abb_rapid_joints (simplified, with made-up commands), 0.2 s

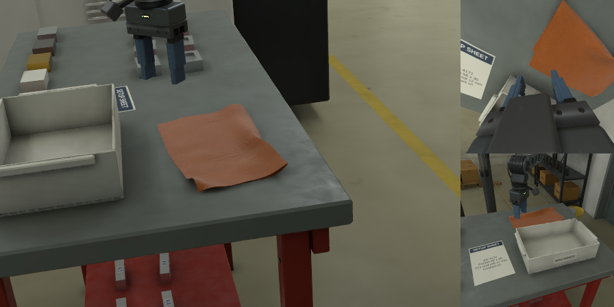R joints 45 89 86 36 -86 -91 97, 655 -662 962, -1 0 -100, -4 100 0, 55. Torso joints 307. Camera 1514 143 1345, -71 -56 -42, -58 81 -8
MoveAbsJ [45.3,88.7,85.8,35.9,-86.1,-91.2,96.8], v10, fine, tool0;
g_MoveTo 55.4;
Set_torso [307.4];

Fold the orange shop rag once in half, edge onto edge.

MoveAbsJ [46.0,88.8,85.5,34.7,-86.0,-91.0,96.3], v30, fine, tool0;
